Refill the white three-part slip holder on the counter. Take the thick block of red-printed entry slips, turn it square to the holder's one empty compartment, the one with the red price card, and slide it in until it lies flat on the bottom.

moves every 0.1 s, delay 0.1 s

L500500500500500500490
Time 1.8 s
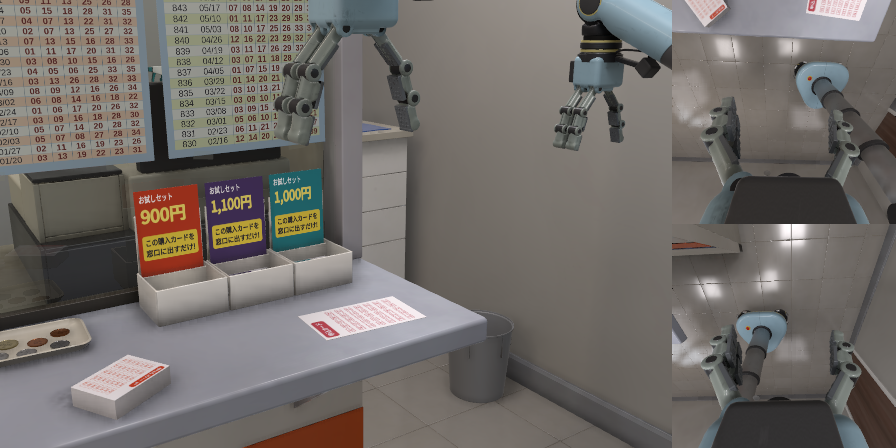C516 R606547538500600500585500553104e646516474 L503523409501600500585499552104e498477331

L497503500501499502500
L493508499502497505500
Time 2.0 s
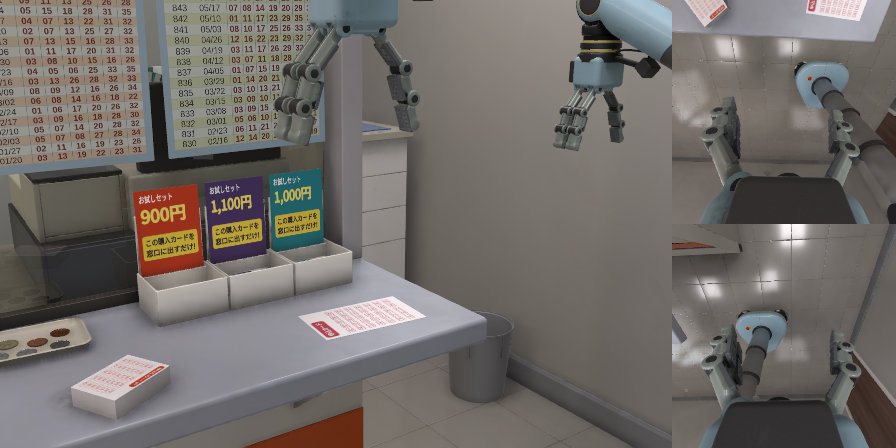C516 R606548538500600500585500553104e646516474 L503524409500600500585500553096e498477331

L487515498503496508500
L481522498504494511500
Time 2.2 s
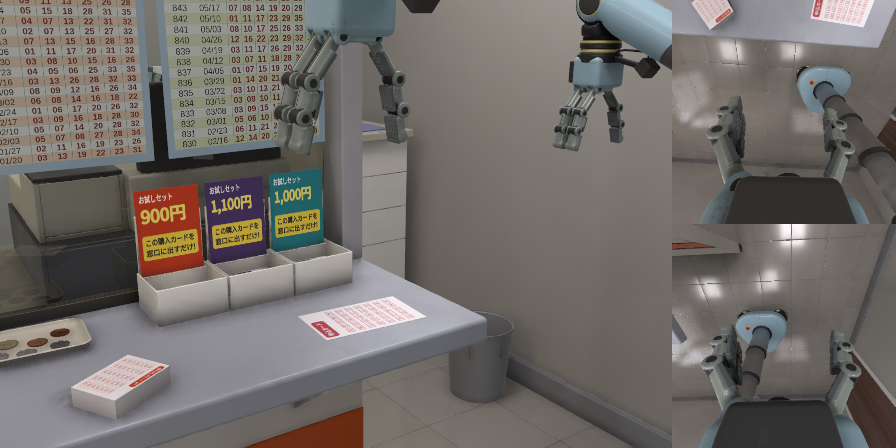C516 R606548538500600500585500553104e646516474 L500527409495600502583504555094e498474329

L477527499506493513500
L474530499508493514500
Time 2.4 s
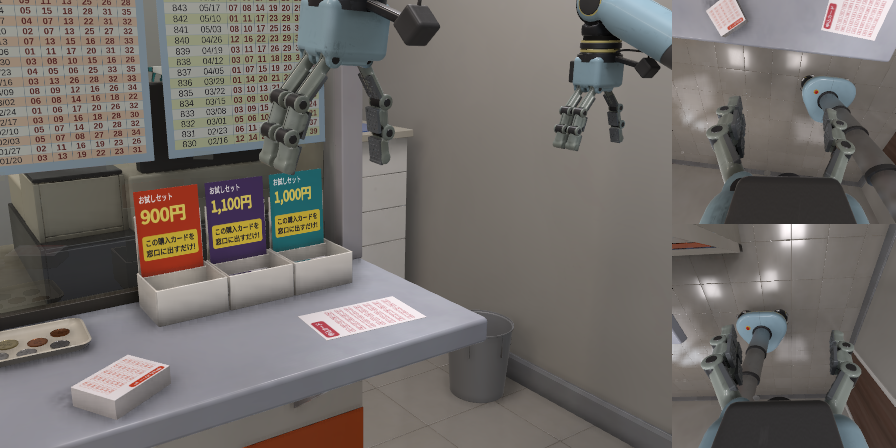C516 R606548538500600500585500553104e646516474 L496532409486599505580509560094e500474326

L473530499509493514500
L473531499510493513500
